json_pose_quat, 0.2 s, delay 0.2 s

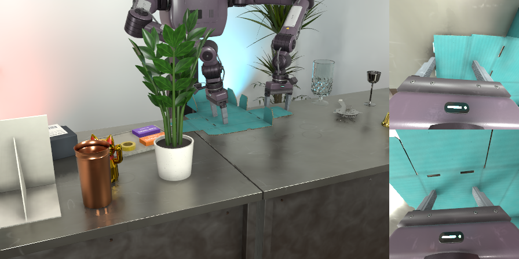R 454 -58 16, 0 18 -98, -100 0 0, 89. L 455 214 16, 0 -5 -100, 0 -100 5, 91. Base. Camera 1971 -789 603, -87 35 -36, 38 92 -1
{"right": {"position": [0.454, -0.058, 0.016], "rotation": [0.064, -0.704, 0.704, 0.064], "gripper": 0.089}, "left": {"position": [0.455, 0.214, 0.016], "rotation": [0.025, 1.000, 0.001, -0.001], "gripper": 0.091}, "base": [0.000, 0.000, 0.000]}

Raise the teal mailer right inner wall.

{"right": {"position": [0.453, -0.056, 0.008], "rotation": [0.067, -0.703, 0.705, 0.067]}, "left": {"position": [0.454, 0.201, 0.058], "rotation": [0.121, 0.993, 0.001, 0.000], "gripper": 0.090}}
